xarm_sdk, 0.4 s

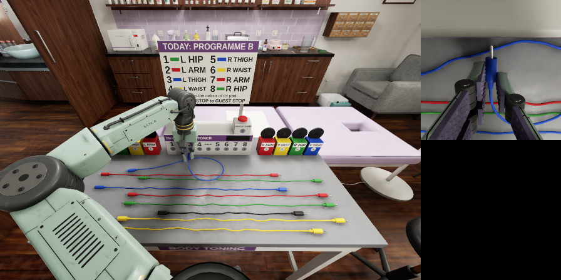R 706 89 56, 3 0 -100, -1 -100 0, 11. Base. Head 0 39. Camera 242 0 513, 78 0 -63, 0 -100 0
arm.set_servo_cartesian([705.6, 89.0, 56.3, 179.9, -2.0, -0.5])
arm.set_gripper_position(80)
base.move(0.0, 0.0, 0.0)
head.move(-0.1, 39.0)

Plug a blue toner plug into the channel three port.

arm.set_servo_cartesian([715.9, 88.5, 56.3, 179.9, -2.0, -0.5])
arm.set_gripper_position(2)
